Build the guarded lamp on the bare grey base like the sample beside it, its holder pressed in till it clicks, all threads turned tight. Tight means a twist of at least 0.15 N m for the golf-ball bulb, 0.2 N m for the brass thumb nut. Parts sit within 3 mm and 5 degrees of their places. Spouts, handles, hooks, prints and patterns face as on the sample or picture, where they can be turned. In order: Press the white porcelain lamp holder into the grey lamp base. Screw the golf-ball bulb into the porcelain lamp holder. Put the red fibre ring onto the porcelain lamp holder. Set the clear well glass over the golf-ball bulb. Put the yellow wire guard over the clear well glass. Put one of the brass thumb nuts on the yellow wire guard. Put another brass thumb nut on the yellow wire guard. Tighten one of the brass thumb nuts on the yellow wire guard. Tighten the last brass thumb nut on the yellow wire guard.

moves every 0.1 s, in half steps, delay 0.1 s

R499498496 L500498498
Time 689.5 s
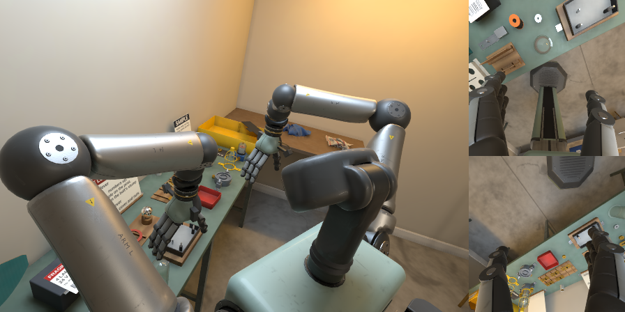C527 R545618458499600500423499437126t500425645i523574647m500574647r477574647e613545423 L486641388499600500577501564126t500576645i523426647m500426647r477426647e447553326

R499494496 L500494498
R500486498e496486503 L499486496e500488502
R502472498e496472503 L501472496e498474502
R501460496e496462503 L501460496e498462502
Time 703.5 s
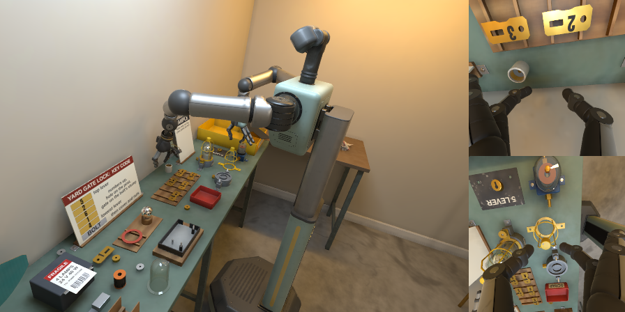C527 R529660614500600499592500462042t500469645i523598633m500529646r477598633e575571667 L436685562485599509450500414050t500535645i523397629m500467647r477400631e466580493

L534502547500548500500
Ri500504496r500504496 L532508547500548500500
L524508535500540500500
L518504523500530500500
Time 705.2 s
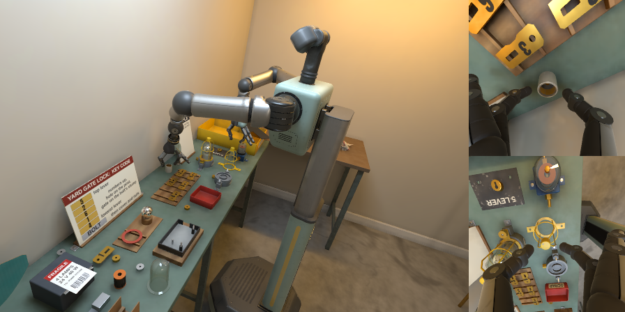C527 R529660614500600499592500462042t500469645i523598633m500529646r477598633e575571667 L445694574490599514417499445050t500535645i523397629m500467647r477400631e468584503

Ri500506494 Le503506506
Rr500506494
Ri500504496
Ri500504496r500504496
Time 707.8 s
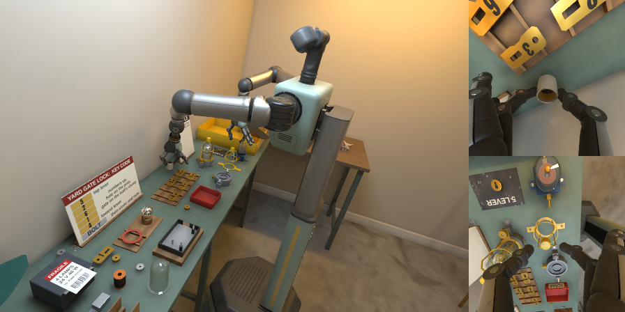C527 R529660614500600499592500462042t500469645i523597634m500529646r477598633e575571667 L446690574490598514417499445028t500524644i523411640m500478646r477413641e468582502

Ri500504497r500506494 L579448487i500507504r500498499e494466477
L595466484500500498500e495478485
Rr500504496 L603482485e499496492
Ri500504496r500504496 L605492485i500503501e500504500
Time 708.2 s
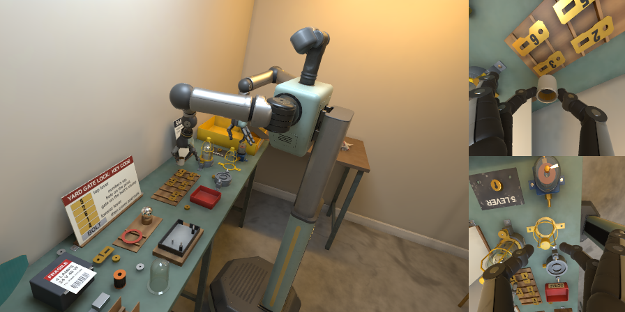C527 R530661614500600499592500462042t500469645i523599633m500529646r477599632e576571667 L463681572490598514417499445028t500524644i523418643m500478646r477412641e466575496

L603496487e499502506
Ri500504497r500504496 L607502482e503508518
Ri500502498 L605498485i500502501e502504524
Ri500504496 L605496485
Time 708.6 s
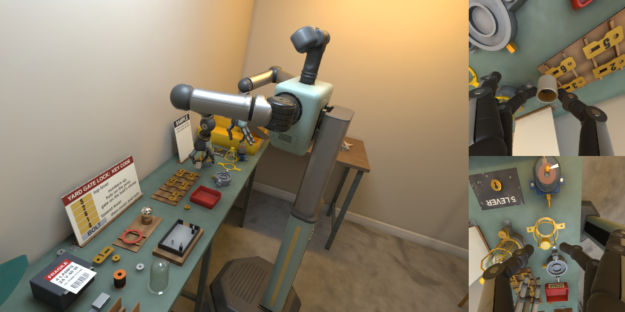C527 R529660614500600499592500462042t500469645i523600631m500529646r477598633e575571667 L486680569490598514417499445028t500524644i523421644m500478646r477411640e467576497

Ri500502498 L605498485
Rr500504496 L605500485
L599504484502500498500
L583512486e515516544
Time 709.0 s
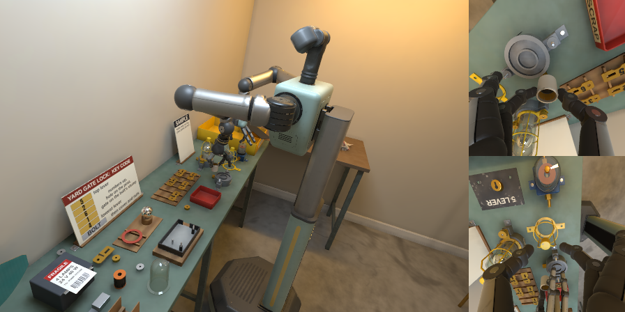C527 R529660614500600499592500462042t500469645i523603629m500529646r477598633e575571667 L509680566490598514416500445028t500524644i523422645m500478646r477411640e469579506

L559516490e517514540
Rr500504496 L533518492e512518522
L515514495e507520507
L503506495e502506500
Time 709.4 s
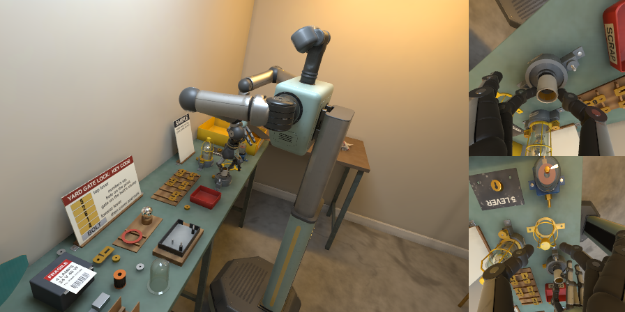C527 R530661614500600499592500462042t500469645i523603629m500529646r477598633e575571667 L520684564491598515417500445028t500524644i523422645m500478646r477411640e472583515

hold
Rr500504496
hold
L500500500
L499502506
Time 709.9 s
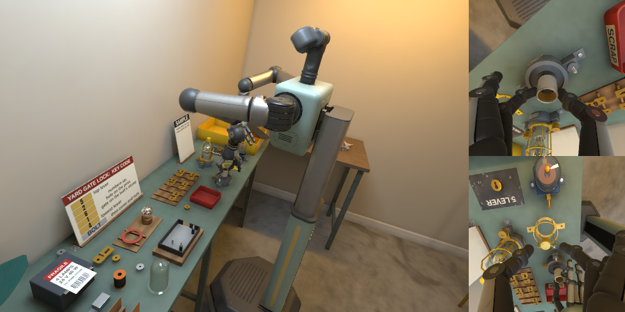C527 R529660614500600499592500462042t500469645i523603629m500529646r477597634e575571667 L520684564491598515417501445028t500524644i523422645m500478646r477411640e472583515

L497506507500500502500
Rr500504496 L498508502
L502510500
L502512498
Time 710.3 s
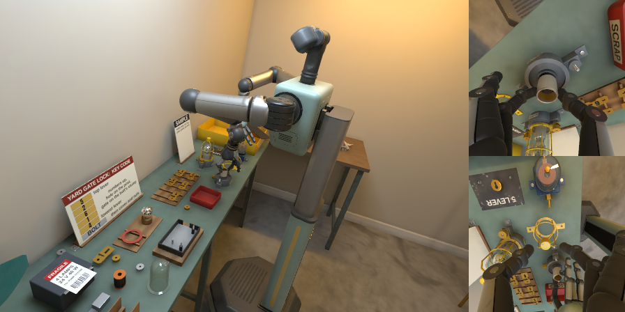C527 R529660614500600499592500462042t500469645i523603629m500529646r477597634e575571667 L519686565490598515417500445028t500524644i523422645m500478646r477411640e472584516

L502514498
Rr500504497 L500514498
L500512498
L500514498
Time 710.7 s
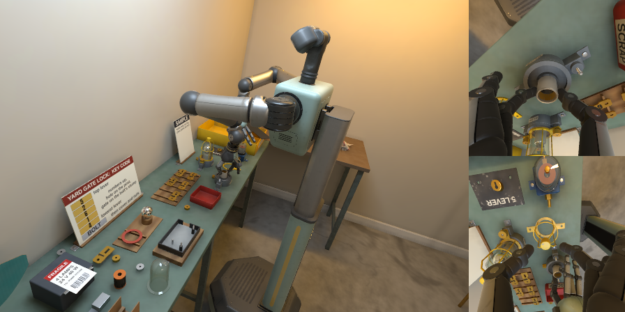C527 R529660614500600499592500462042t500469645i523603629m500529646r477597634e575571667 L519689565490598515416500445028t500524644i523422645m500478646r477411640e473587516

Rr500504496 L500520498
L500520498
Rr500504497 L500520500
Rr500502498
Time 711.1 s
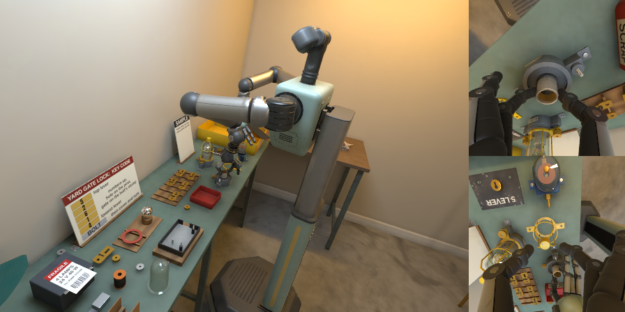C527 R530660614500600500592500462042t500469645i523603629m500529646r477599632e575571666 L519689565490598515416500445028t500524643i523422645m500478645r477411640e473587515

Rr500504496
Rr500502498
hold
hold
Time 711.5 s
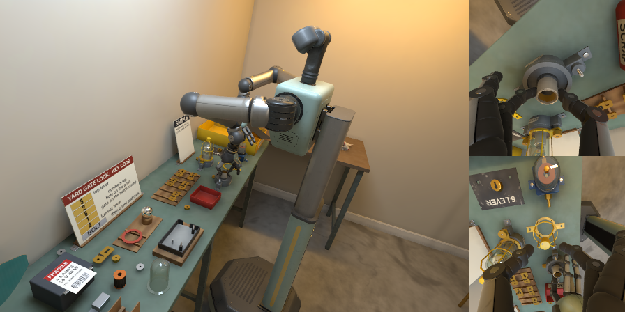C527 R530660614500600500592500462042t500469645i523603629m500529646r477603629e575571666 L519690565490598515416500445028t500524643i523422645m500479645r477411640e473587515

L500508498
L500500498
L500496498
L500494498
hold
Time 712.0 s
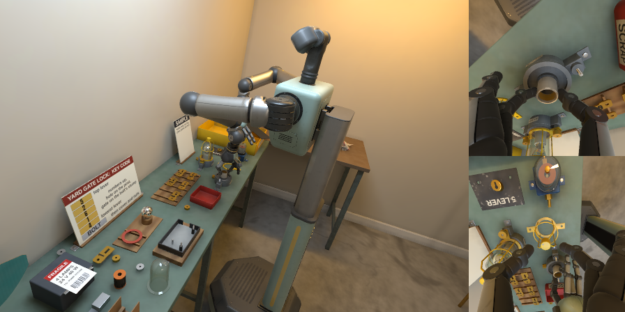C527 R529661614500600499592500462042t500469645i523603629m500529646r477603629e575571667 L519689565490598515416500445028t500525644i523422645m500479645r477411640e473587515

hold
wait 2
Lt500482494m500527489
L500494498t500494498m500510497
L500492498t500501500m500500501
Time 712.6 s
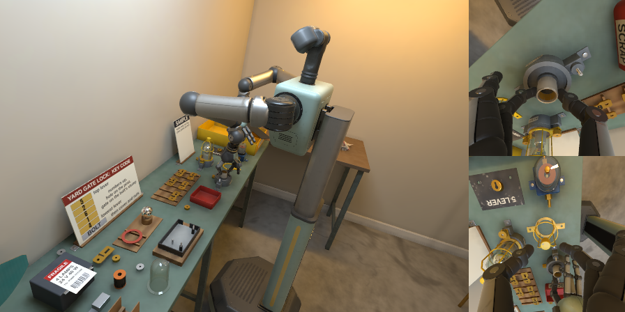C527 R529660614500600499592500462042t500469645i523603629m500529646r477603629e575571667 L519689565490598515416500445028t500524644i523422645m500478646r477411640e473587515

L500492498m500499500
L502486498t500501500
L502480498m500500499
L499464494500498500500t500503500m500499499
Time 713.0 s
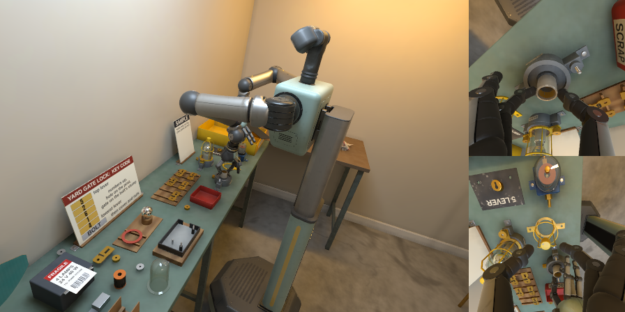C527 R529660614500600499592500462042t500469645i523603629m500529646r477603629e575571667 L519687565490598515417500445033t500526644i523422645m500476647r477411640e473586515

L494450487500496498500t500507500i500492496m500493499r500495497
L476444465498496498500t500511500i500486492m500489500r500493495
L458448442496494499500t500510501i500483490m500489501r500495496
L445464426497494496500i500487491r500491492e469462400
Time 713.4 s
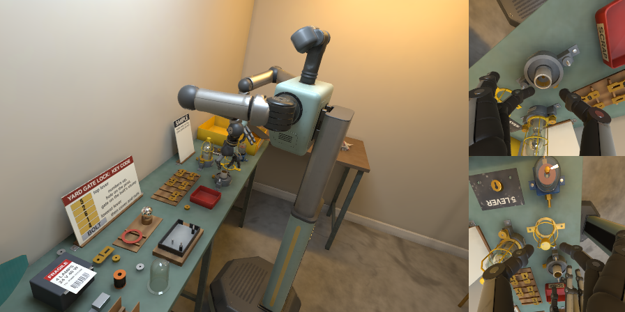C527 R530660614500600499592500462042t500469645i523603629m500529646r477603629e575571667 L516678562490599514418500443043t500531644i523416642m500471646r477409638e470579511

L440484419497494496500i500489491r500492493
L437496415495494497500i500492494r500492494
L438502419496494499500
L438504417496494499500i500497498r500498498e502496380
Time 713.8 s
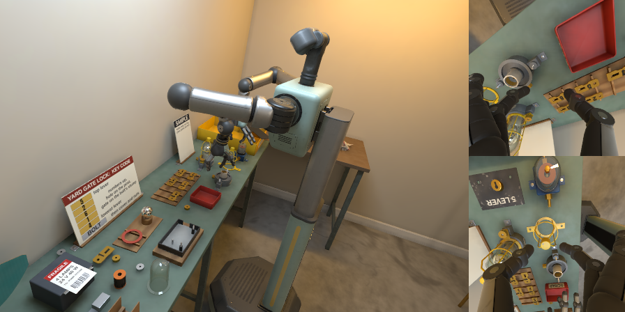C527 R529660614500600499592500462042t500469645i523603629m500529646r477603629e576571667 L503673545492599511420501439056t500538645i523401632m500464647r477400631e465573487

L438504417498494498500e512492378
L438504417498494498500
L438504417496494499500
L438502419495494497500
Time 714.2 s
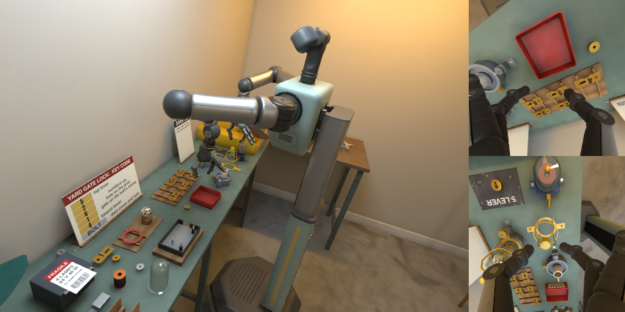C527 R529661614500600499592500462042t500469645i523603629m500529646r477603629e575571667 L490674527493599509423501436057t500538645i523398629m500464647r477398629e468572459

L438502419497494496500
L438502419498494498500
L438502419496494499500e541496432
L438502417496494499500e537498443
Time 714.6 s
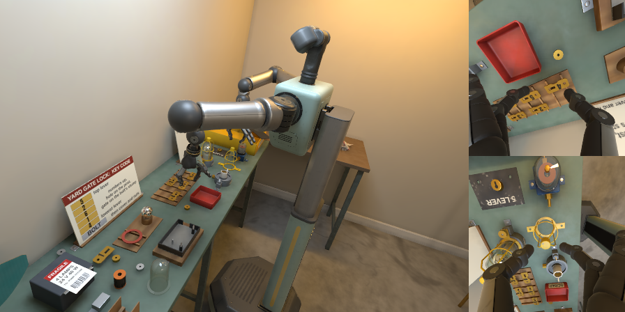C527 R529660614500600499592500462042t500469645i523603629m500529646r477603629e575571667 L476675509495600507426501433057t500538645i523398629m500464647r477398629e478573438

L438502419496492499500e536500449
L440504419498492498500e532502462
L438502419498494498500
L438502419496494499500
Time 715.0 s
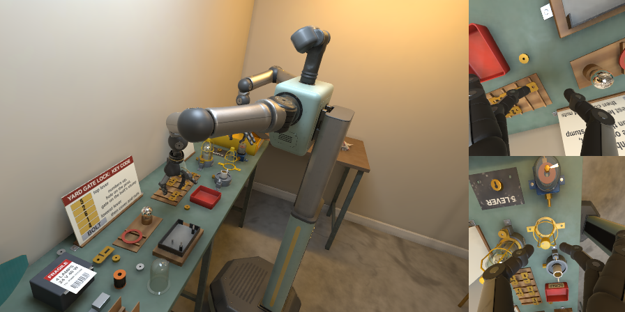C527 R529660614500600500592500462042t500469645i523603629m500529646r477603629e575571667 L462676491497600504430501429057t500538645i523398629m500464647r477398629e487573426

L440502421496494499500
L448502430496494499500
L456500442498494498500
L469498461498496498500
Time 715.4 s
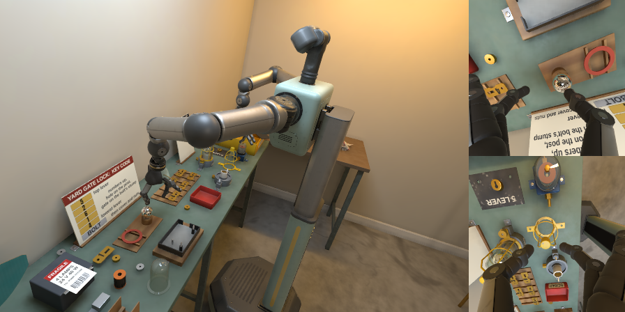C527 R529660614500600500592500462042t500469645i523603629m500529646r477603629e575571667 L448677474499600502433501426057t500538645i523398629m500464647r477398629e491573421

L482498475498496500500
L492498489498498500500
hold
hold
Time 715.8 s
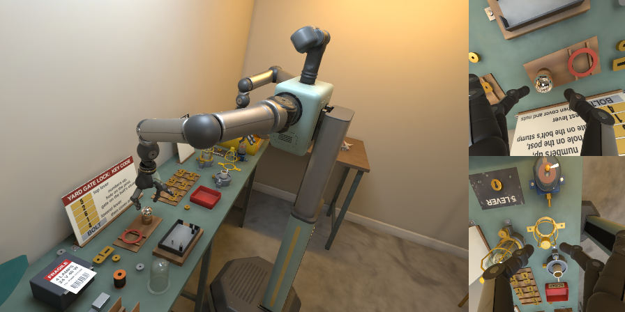C527 R529660614500600500592500462042t500469645i523603629m500529646r477603629e575571667 L443677468500600501435501424057t500538645i523398629m500464647r477398629e491574421

hold
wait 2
L504498501
L505498503
hold
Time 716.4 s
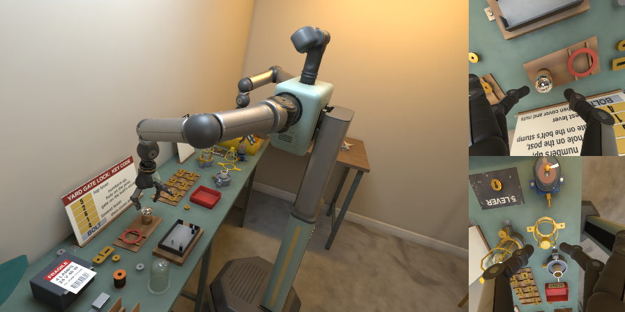C527 R529660614500600500592500462042t500469645i523603629m500529646r477603629e575571667 L443677468500600501435501424057t500538645i523398629m500464647r477398629e491574421

hold
hold
L498504512
L495512521
L497524517498500500500
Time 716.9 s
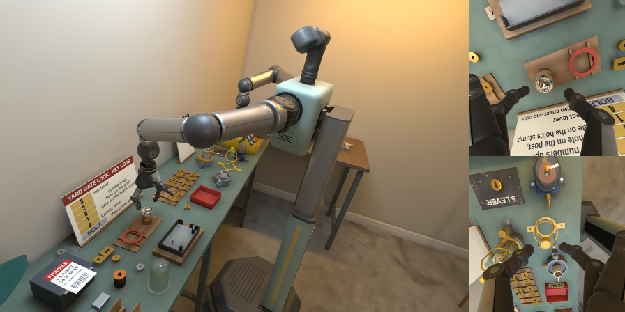C527 R529660614500600500592500462042t500469645i523603629m500529646r477603629e575571667 L443677469500600501435501424057t500538645i523398629m500464647r477398629e490574422

L503532506
L502538500
L504538497e488506514
L504528499e488504514
